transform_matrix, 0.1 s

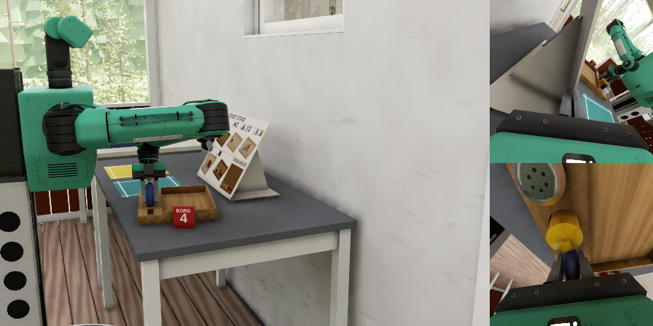R 309 -18 56, -4 -38 -92, 99 -11 0, 27. L 631 460 119, -8 -96 -26, -86 -6 50, 3. Base. Camera 155 -1697 546, 27 94 -22, 96 -28 -1
right matrix: 0.101 0.994 -0.042 0.309 0.919 -0.110 -0.380 -0.018 -0.382 0.000 -0.924 0.056; gripper: 0.027
left matrix: 0.501 -0.862 -0.083 0.631 -0.269 -0.064 -0.961 0.460 0.823 0.503 -0.264 0.119; gripper: 0.003
base: 0.000 0.000 0.000

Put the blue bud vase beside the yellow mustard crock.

right matrix: 0.101 0.994 -0.041 0.309 0.918 -0.109 -0.380 -0.019 -0.382 0.001 -0.924 0.056; gripper: 0.041
left matrix: 0.497 -0.864 -0.082 0.631 -0.252 -0.054 -0.966 0.460 0.830 0.501 -0.245 0.120; gripper: 0.000
